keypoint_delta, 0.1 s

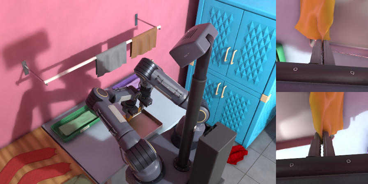R 43 1247 1313, -13 98 14, -66 -20 73, 4. L -44 1247 1234, -13 98 14, 66 19 -73, 2. Base. Camera 1351, 1 65 76, 100 -2 0

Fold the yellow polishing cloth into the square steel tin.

R515510483493499510499499503 L516511484492498507498499500 B500500500
